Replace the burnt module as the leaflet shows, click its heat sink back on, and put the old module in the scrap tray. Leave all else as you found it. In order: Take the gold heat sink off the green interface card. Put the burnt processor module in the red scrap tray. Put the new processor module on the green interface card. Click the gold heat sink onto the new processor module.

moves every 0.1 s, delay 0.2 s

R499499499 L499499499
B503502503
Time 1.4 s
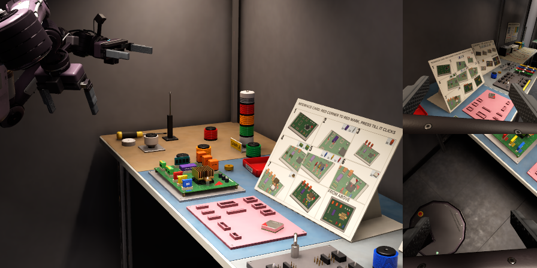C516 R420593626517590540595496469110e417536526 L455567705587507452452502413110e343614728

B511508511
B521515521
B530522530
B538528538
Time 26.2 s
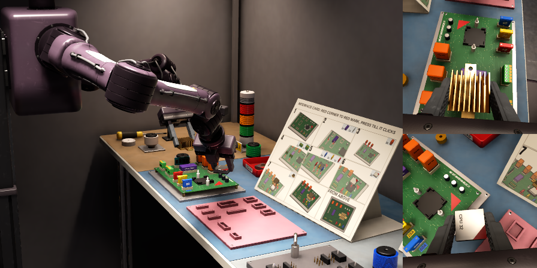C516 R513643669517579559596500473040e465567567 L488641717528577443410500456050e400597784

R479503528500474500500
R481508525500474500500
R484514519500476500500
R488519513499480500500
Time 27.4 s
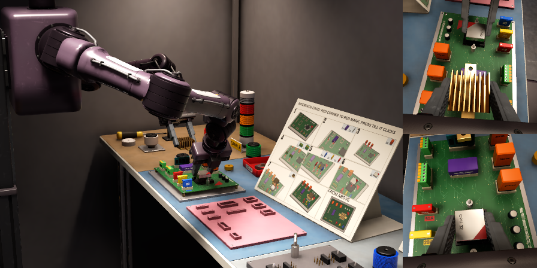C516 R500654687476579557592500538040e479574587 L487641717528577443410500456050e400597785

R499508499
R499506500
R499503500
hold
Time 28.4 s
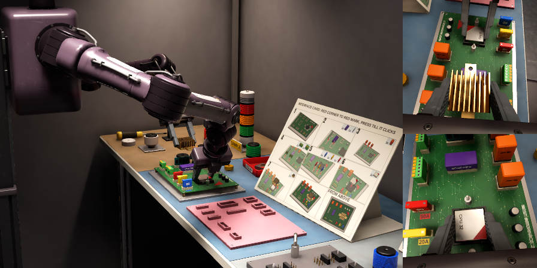C516 R500657687476579557592500539040e479576588 L487641717528577443410500456050e400597784

hold
R499495500 L500499497
R499488500 L502499492
R501478496 L506500484500501500500
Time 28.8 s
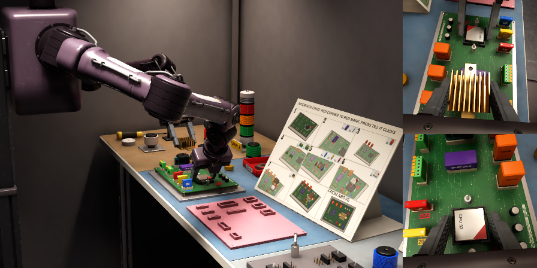C516 R500658687476579557592500538054e479575588 L488641717528577443410500456050e400597784

R503468488 L510500474
R508466476 L513500466500502500500
R513473463501500500500 L516500460
R516481457 L517501458500502500500
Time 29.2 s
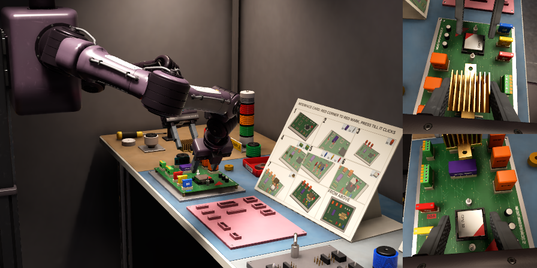C516 R502647684477579557592500538054e477570582 L491641708527577442410500457050e408598779

R516483458501500501500 L517501458500503499500
R513486466 L514506464
R508490477 L510514475500501500500e515506477
R503494489500500500500 L505517486
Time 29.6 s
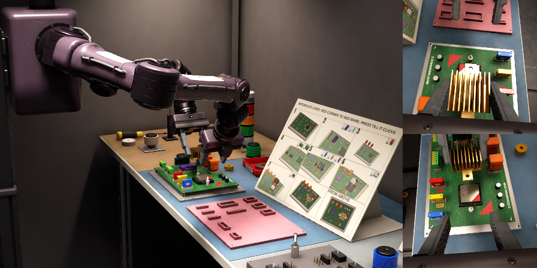C516 R509638665476578558593500538054e472565573 L499642689525577441408500461050e420599768

R500497497 L500515495
L498509500
L498504502
L499500501
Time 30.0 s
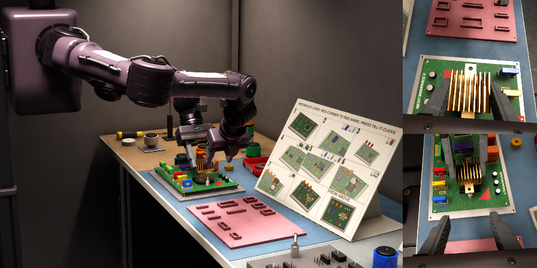C516 R511636660476578558593500538054e471564572 L502650683524577441408500462050e421602763

hold
hold
hold
L499502501
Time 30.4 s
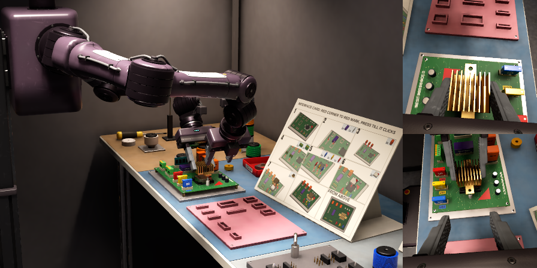C516 R511636660476578558593500538054e471564572 L502650684524577441408500462050e421602763

L499506501
L498508500
L498508500
L498508501
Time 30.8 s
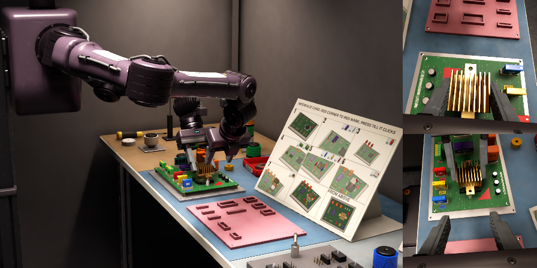C516 R511636660476578558593500538054e471564572 L502652684525577441408500462050e421602763

L499508501
L498510501
L498513501
hold
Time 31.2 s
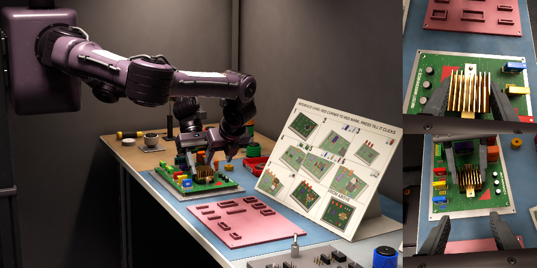C516 R511636660476578558593500538054e471564572 L502654684525576440408500462050e421603763

L499513500
hold
hold
L498509501
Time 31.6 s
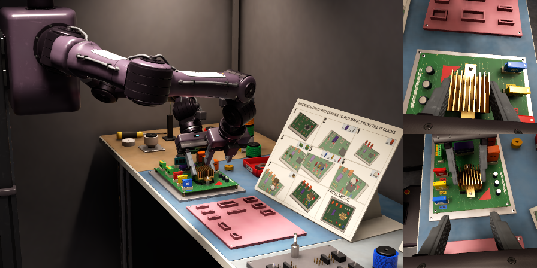C516 R511636660476578558593500538054e471564573 L502654684525576440408500462050e421603763

L498505501
L498501501
L498498500
L498497500
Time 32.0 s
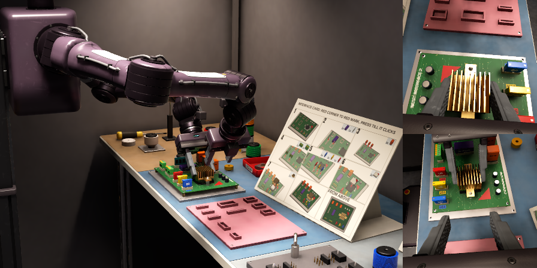C516 R511636660476578558593500538054e471564572 L502654684525576440408500462050e420603763

hold
R498499500
hold
L498499500500500500500
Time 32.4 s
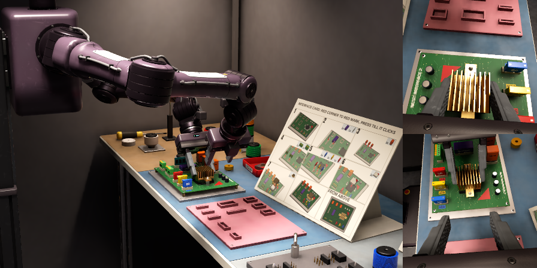C516 R511636660476578558593500538054e471564572 L502654684525576440408500461050e420603763

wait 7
L498499500500500500516
hold
hold
hold
hold
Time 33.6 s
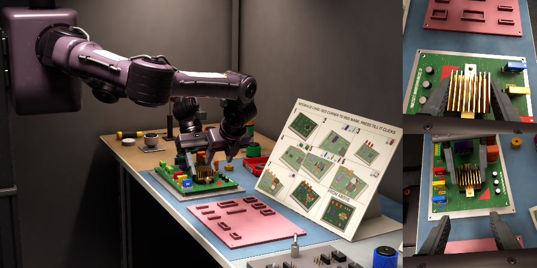C516 R511636660476578558593500538054e471564572 L502654683525576440408500462066e420603763

L499496502
L499490502
L498481503501501501500
L497472504
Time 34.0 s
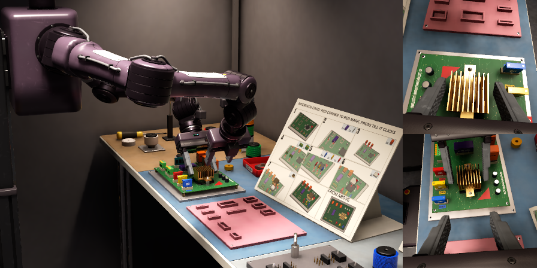C516 R511636660476578558593500538054e471564572 L502653684525576440408500461066e420603763

L494469512500500500500
L489472524
L487475530
L487479528e491487521
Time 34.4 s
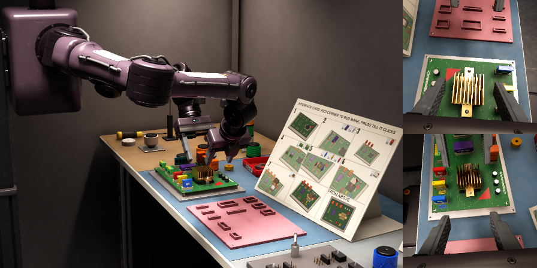C516 R511636660476578558593500538054e471564572 L499640689524577441408500462066e420598769

L489485522e493486519
L493490514
L495495507
hold
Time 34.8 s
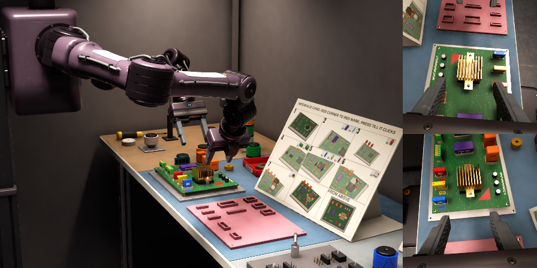C516 R511636660476578558593500538054e471564572 L495633699525577441408500462066e416593777

L499499501
L499499501
hold
hold
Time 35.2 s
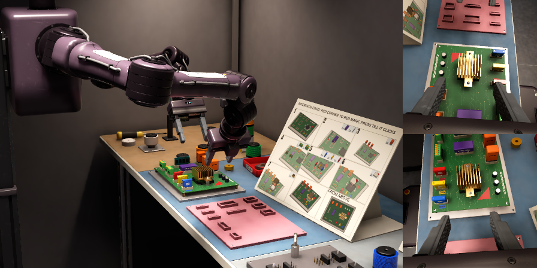C516 R511636660476578558593500538054e471564572 L495632700524577441408500462066e416593778

hold
hold
hold
hold
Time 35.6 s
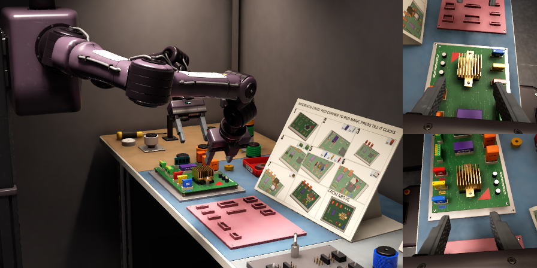C516 R511636660476578558593500538054e471564572 L495632700524577441408500462066e416593778

hold
hold
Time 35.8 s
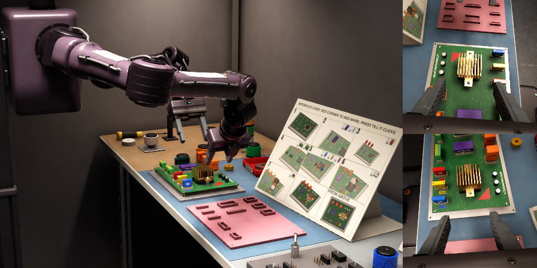C516 R511636660476578558593500538054e471564572 L495632700524577441408500462066e416593778

hold
hold
hold
hold
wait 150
done
